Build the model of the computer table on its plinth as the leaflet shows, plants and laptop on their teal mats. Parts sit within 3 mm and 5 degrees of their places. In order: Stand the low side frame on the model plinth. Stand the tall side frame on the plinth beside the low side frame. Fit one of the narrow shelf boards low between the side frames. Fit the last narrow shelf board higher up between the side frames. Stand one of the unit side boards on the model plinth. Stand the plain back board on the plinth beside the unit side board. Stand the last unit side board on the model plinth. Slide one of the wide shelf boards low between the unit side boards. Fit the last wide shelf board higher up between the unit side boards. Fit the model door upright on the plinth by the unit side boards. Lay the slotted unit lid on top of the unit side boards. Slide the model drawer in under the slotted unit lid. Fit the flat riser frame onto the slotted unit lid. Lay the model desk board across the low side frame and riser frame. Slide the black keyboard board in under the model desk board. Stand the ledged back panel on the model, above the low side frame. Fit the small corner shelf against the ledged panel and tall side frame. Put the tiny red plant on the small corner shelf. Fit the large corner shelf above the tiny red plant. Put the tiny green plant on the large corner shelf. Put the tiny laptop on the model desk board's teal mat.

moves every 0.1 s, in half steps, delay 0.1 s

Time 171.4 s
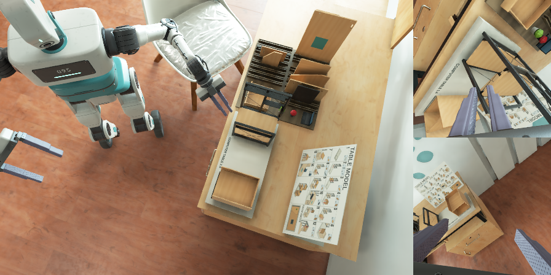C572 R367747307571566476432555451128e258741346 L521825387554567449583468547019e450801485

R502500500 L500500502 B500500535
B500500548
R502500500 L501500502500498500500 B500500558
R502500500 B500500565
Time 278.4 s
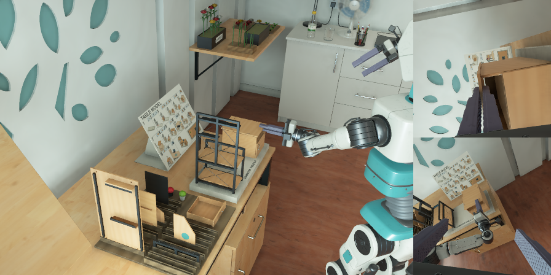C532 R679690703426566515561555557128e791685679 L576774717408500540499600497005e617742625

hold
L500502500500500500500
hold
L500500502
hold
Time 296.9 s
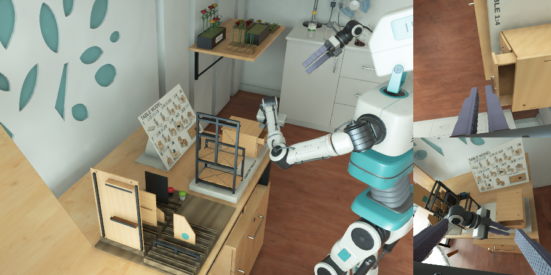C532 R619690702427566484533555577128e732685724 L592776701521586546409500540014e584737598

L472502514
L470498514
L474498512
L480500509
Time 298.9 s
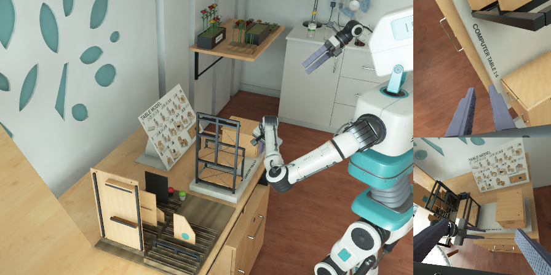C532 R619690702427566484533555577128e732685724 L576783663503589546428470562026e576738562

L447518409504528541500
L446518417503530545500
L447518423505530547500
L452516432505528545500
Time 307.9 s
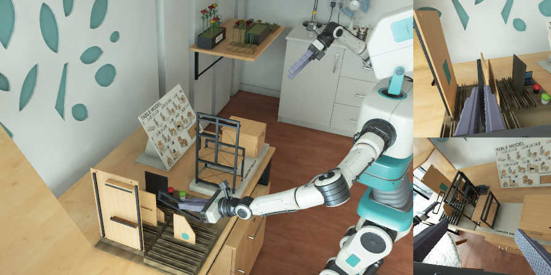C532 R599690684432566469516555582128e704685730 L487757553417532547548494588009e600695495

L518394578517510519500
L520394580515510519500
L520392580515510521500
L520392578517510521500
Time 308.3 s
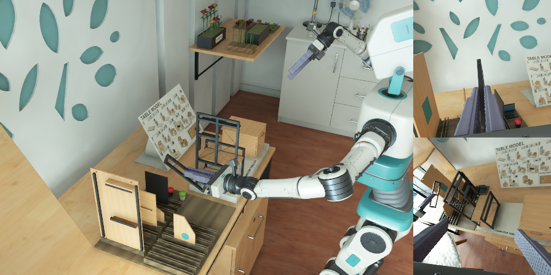C532 R599690684432566469516555582128e704685730 L491736568417515554554492584009e601690494

L520394578517510521500
L520392578517510521500
L521392576515510519500
L523394576515510519500
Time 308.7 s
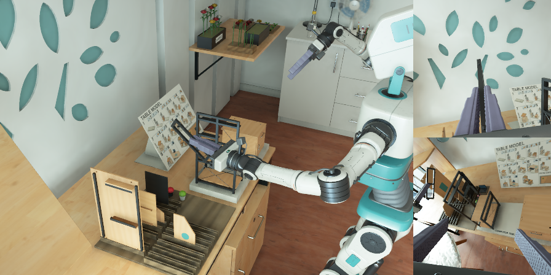C532 R599690684432566469516555582128e704685730 L496709588421493561562491578009e600694495

L522396578515510519500
L521398576515508519500
L519418572514500512500
L516448567510490503500
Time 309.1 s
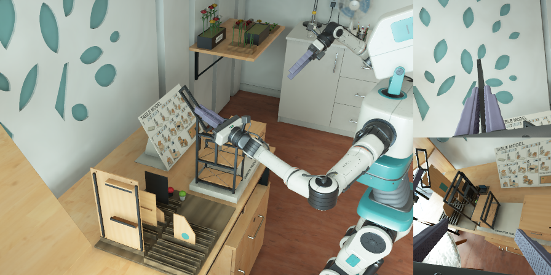C532 R599690684432566469516555582128e704685730 L500686605428475565568491573009e594705501

L512472569507478493500
L509500576503464480500
L510524582501454470500
L512534583499452467500
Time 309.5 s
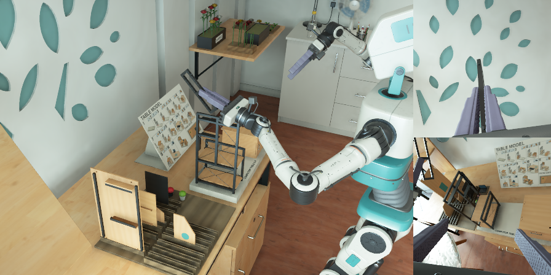C532 R599690684432566469516555582128e704685730 L503679621417476550554483582009e583711518

L512530569498456471500
L511522548499468478500
L508514529500480486500
L502506510
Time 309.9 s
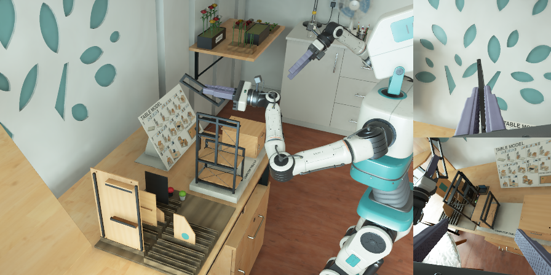C532 R599690685432566469516555582128e704685730 L506685637402496521522475594009e574716552

L500502500500498498500
hold
hold
B500500497
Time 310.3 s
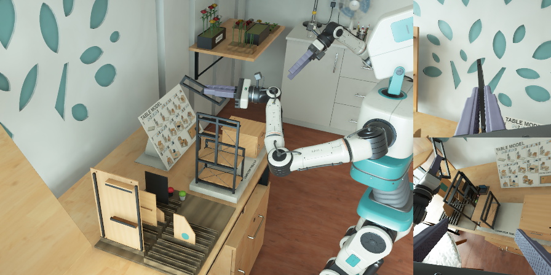C532 R599690684432566469516555582128e704685730 L506686638402499517517475595009e573716557

L500500500 B500500486
B500500469
R504500503 L503498505 B500500453
L503498507 B500500442
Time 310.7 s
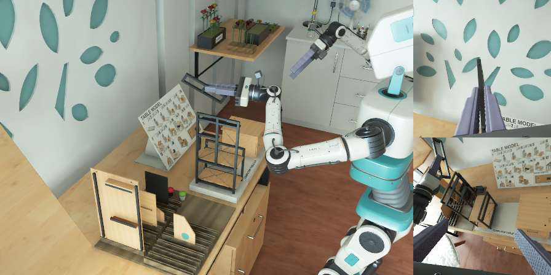C532 R601690687431566471518555582128e710685729 L507686643402499520520475595009e572716562

B500500438
R500500500 B500500440
B500500448
B500500460
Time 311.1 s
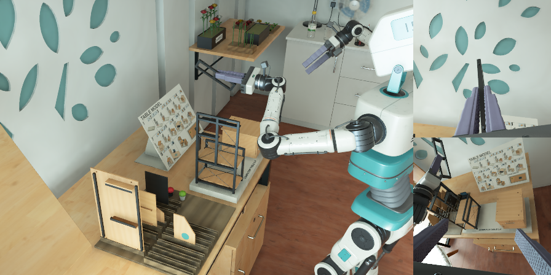C532 R619690702427566484532555577128e734685724 L519686676407499537536475590009e567716586

B500500477
L498500498
R496500497 L497500495
hold
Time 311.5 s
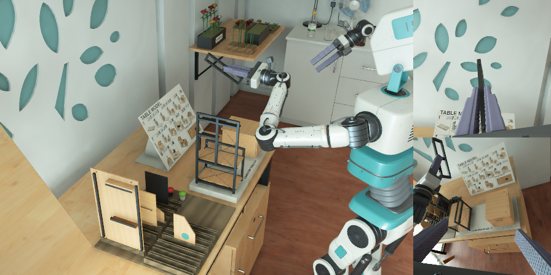C532 R631690710425566492540555573128e745685720 L528686694412499547545475585009e567716596

hold
hold
L500500500
hold
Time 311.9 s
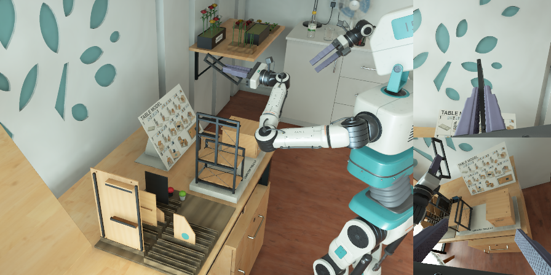C532 R630690709425566491540555573128e744685720 L528686693412499547545475585009e567716595

hold
L509516507496500497500
L518536517495500495500
L530560531491500493500
L538578540485500490500
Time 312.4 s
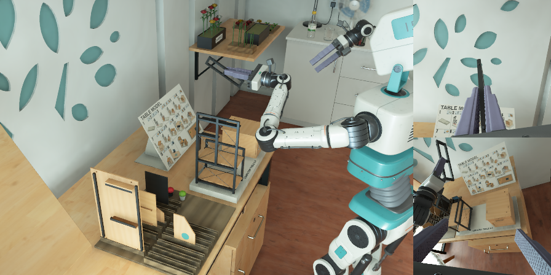C532 R630690709425566491540555573128e744685720 L530691696412502547545476586009e568717597

L546592545484500485500
L547598548482500485500
L547600550482500485500
L547600550482500485500
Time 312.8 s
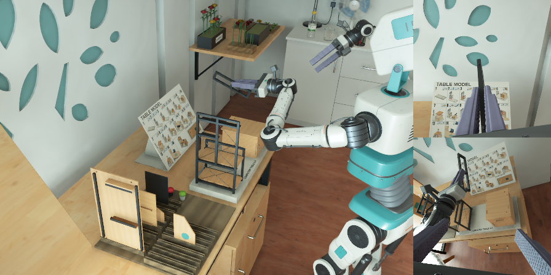C532 R630690709425566492540555573128e744685720 L539709705412516545543482589009e574722607

L549600550482500485500
L549600548480502485500
L547600548480502483500
L547598548482500483500
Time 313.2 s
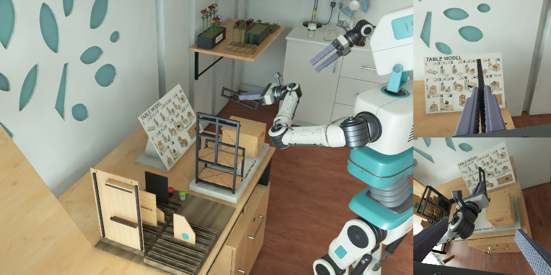C532 R630690709425566492540555573128e744685720 L551735717415534541541491591009e584726618

L548592546482500485500
L542584541484502487500
L532564531489502490500
L521542519493502493500
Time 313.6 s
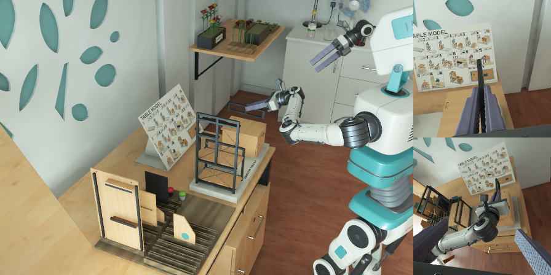C532 R630690709425566492540555573128e744685720 L560754727420548536540499592009e597728629

L511520510497500495500
L503506505498500498500
hold
hold
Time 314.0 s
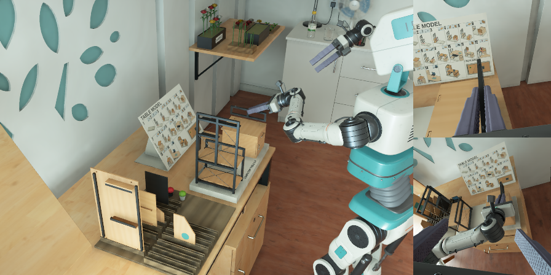C532 R630690709425566491540555573128e744685720 L562758729421551535540500592009e601727632

hold
L498502498
L498504500
L500506500
L500508500
L500510500
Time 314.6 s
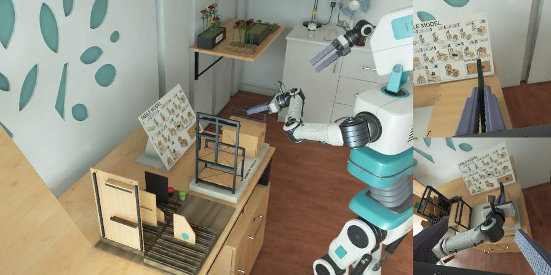C532 R630690709425566491540555573128e744685720 L562759729421551535540500592009e601728632

L500510500
L500510500
L500510500
L500510500
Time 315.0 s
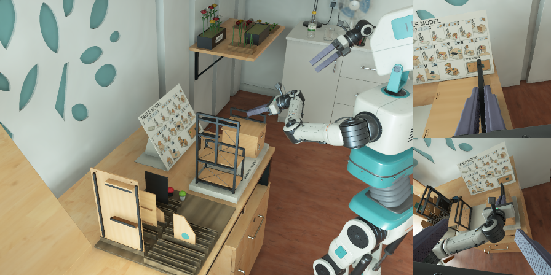C532 R630690709425566491540555573128e744685720 L562762729421551535540500592009e602728631

L500510500
L500508500
L500506500
hold
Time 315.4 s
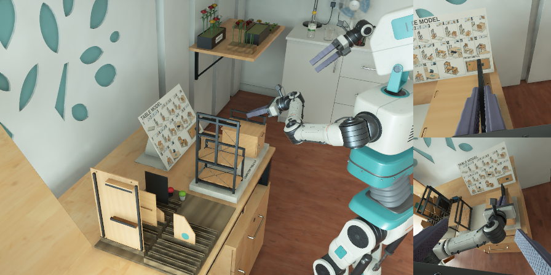C532 R630690709425566491540555573128e744685720 L562764729421551535540500591009e602729631

hold
hold
L500500500500500500511
hold
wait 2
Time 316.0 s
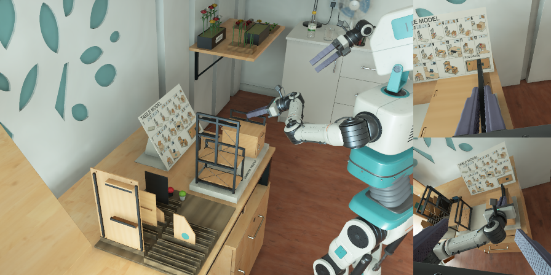C532 R630690709425566491540555573128e744685720 L562764729421551535540500591011e602729631

hold
hold
L507496497
L517490493
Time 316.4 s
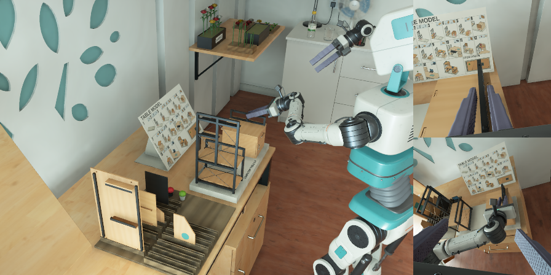C532 R630690709425566491540555573128e744685720 L562764729421551535540500591020e602729631

L531480484
L548470477
L555464470502500502522
L554464462504502503500
